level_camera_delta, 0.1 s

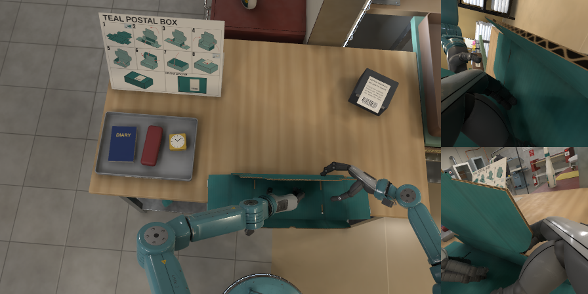R 346 1177 253, -83 51 -24, -28 0 96, 67, tips 15 6 124, 23 87 125, 4 89 125. L 207 1233 244, 7 81 58, -100 4 7, 64, tips 12 -8 124, 17 -86 125, 4 -87 125. Base. Camera 1249, 0 95 31, 100 0 0

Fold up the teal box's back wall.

R498507479499499501498t500500500i500495500m500499500 L498511498498500502501t503500500i504499500m500500500 B500500500
